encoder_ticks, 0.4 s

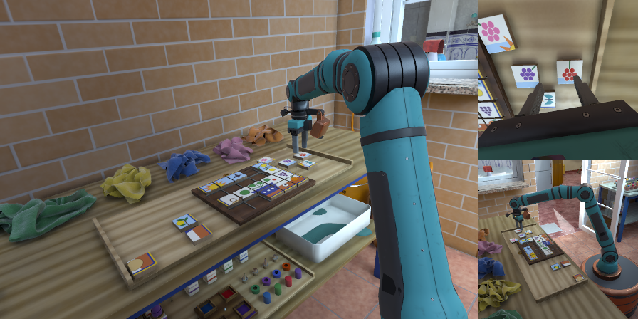R joints 29 20 85 0 76 135, 748 -387 65, 0 0 -100, 28 -96 0, 58. Camera -20 380 457, 79 -49 -37, -55 -83 -9
2382,2273,3010,2048,2910,3580,58

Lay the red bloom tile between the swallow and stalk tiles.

2393,2301,2984,2049,2908,3690,58
